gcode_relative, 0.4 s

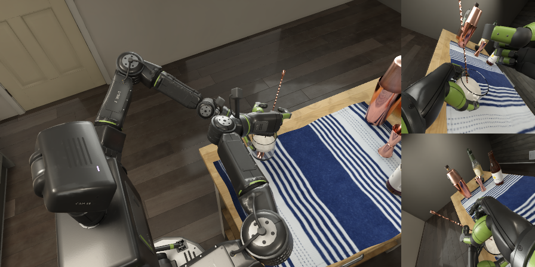R 580 153 192, 61 68 -39, 72 -69 -7, 17, tips 17 24 107, 17 69 108, 7 43 74, -10 40 65, -22 39 59. L 542 129 65, 13 -89 -43, -99 -14 -1, 72, tips 15 -4 125, 21 -91 125, 4 -92 125, -13 -91 121, -27 -88 109. Camera 221 -347 839, 14 61 -78, 92 -37 -12

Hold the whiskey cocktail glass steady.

T1 G91 G1 X-6.4 Y-9.5 Z11.8 A0.0 B0.0 C0.0 S17.3
T2 G91 G1 X0.0 Y0.0 Z0.0 A0.0 B0.0 C0.0 S57.4
T2 M100 (middle) -0.2 0.2 -1.0
